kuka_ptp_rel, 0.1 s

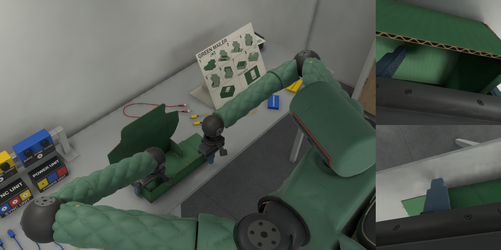R joints 78 47 -100 128 72 -80 85, 555 -128 39, -1 1 -100, 3 100 1, 0. L joints 93 40 -120 120 63 -65 86, 661 134 18, 23 3 -97, 4 100 3, 109. Torso joints 686. Base. Camera -109 674 1296, 50 -50 -71, -71 -70 0

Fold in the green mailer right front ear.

R: PTP_REL {A1 -0.26, A2 0.34, A3 0.77, A4 -1.50, A5 0.95, A6 1.34, A7 -2.06}
R: GRIP(0.5)
L: GRIP(110.0)
